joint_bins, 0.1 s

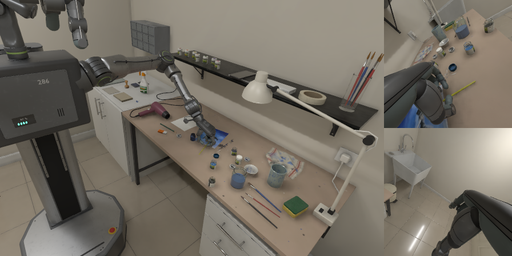R joints 121 8 35 14 -115 26, 710 29 744, 0 0 -100, 100 0 0, 80, tips 18 -13 147, 19 119 149, 7 52 88, -12 48 79, -25 47 71. L joints -40 84 103 40 -23 57, 346 736 18, 0 0 -100, -92 -38 0, 8, tips 21 -37 128, 21 -75 130, 8 -52 88, -11 -48 78, -25 -46 71. Torso joints 690. Camera 1072 -53 795, -63 58 -53, 65 76 6

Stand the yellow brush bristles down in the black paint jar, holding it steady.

128 128 128 128 128 128 181 128 128 128 128 128 128 128 128 128 128 128 128 128 128 128 128 128 128 128 128 128 18 128 128 128 128 128 128 128 128 128 128 128 128 128 128 128 128
